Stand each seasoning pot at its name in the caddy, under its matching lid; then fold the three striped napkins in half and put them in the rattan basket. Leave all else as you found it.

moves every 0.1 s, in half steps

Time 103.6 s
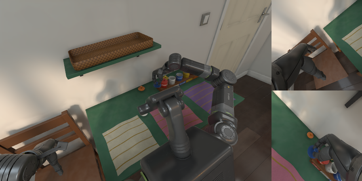C541 R526636421500600500434500575007t515536624i524558626m506557625r490543556l478542551e612617390 L408624298500600500548500412096t515512623i521394624m504394625r487393622l472396602e408633225

R591488537498504499500
R590488539500506500500
R589488541
R589490543501504498500e544510474
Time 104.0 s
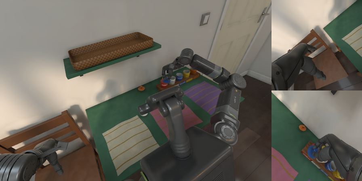C541 R543634429500600500436500577007t515536624i524558626m506557625r490543556l478542551e623621385 L408624298500600500548500412096t515512623i521394624m504394625r487393622l472396602e408633225

R586492548e535508477
R582494553500504500500e527508480
R575498561t500510496
R568500567
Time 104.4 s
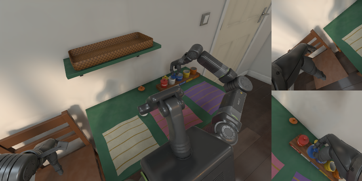C541 R559633440500600499438500578007t515536624i524558626m506557625r490543556l478542551e629623381 L408624298500600500548500412096t515512623i521394624m504394625r487393622l472396602e408633225

R565502570
R561504569
R552506559
R542508546
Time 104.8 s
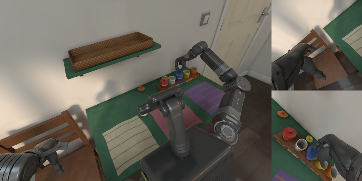C541 R571635454500600499438501578007t514536624i524558626m506557625r490543556l478542551e628624382 L408624298500600500548500412096t515512623i521394624m504394625r487393622l472396602e408633225

R526512527
R512514513
R505510504
hold
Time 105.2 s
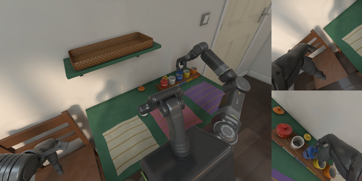C541 R573638457500600499438500578007t514536624i524558626m506557625r490543556l478542551e628625382 L408624298500600500548500412096t515512623i521394624m504394625r487393622l472396602e408633225

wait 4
R499496497
hold
hold
hold
R499498497
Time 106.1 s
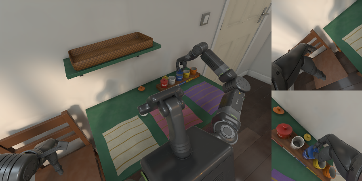C541 R573638457500600500438500578007t514536624i524558626m506557625r490543556l478542551e628625382 L408624298500600500548500412096t515512623i521394624m504394625r487393622l472396602e408633225

R500502496
R498504495
R500506496
R501506498
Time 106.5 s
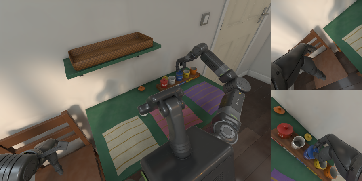C541 R573639456500600500438500578007t514536624i524558626m506557625r490543556l478542551e629625382 L408624298500600500548500412096t515512623i521394624m504394625r487393622l472396602e408633225

R501508498
R501506498
R501506498t501510497i499492497
R501506498
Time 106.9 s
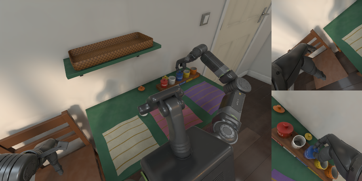C541 R573641456500600500438500578007t514536624i524558626m506557625r490543556l478542551e629626381 L408624298500600500548500412096t515512623i521394624m504394625r487393622l472396602e408633225

R501508498
R501506498
R501506498
R501506498
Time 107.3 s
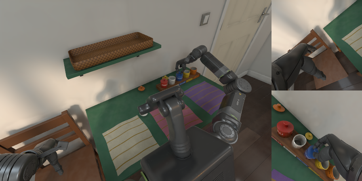C541 R573643456500600500438500578007t514536624i524557625m506557625r490543556l478542551e630627381 L408624298500600500548500412096t515512623i521394624m504394625r487393622l472396602e408633225

R501506498
R501506498
hold
R501498498
